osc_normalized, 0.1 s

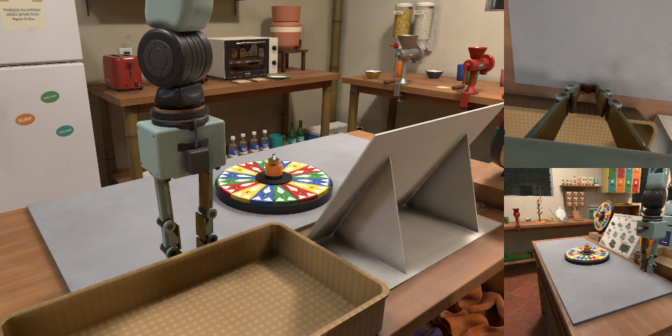R 592 308 38, 0 0 -100, -1 -100 0, 41. Base. Camera 6 592 431, 76 -55 -34, -59 -81 -1

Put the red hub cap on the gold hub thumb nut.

[0.002, -0.001, -0.001, 0.000, 0.000, 0.000, 0.91, 0.000, 0.000, 0.000]
